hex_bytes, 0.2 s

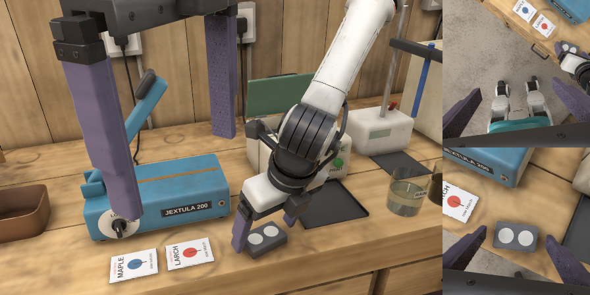R 56 448 461, -17 94 30, 87 -1 50, 107. L -42 156 256, 0 100 0, 53 0 85, 128. Camera 482, -3 50 87, 100 5 0

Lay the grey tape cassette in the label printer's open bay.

7E47F78898008008002A0800800800800800800000
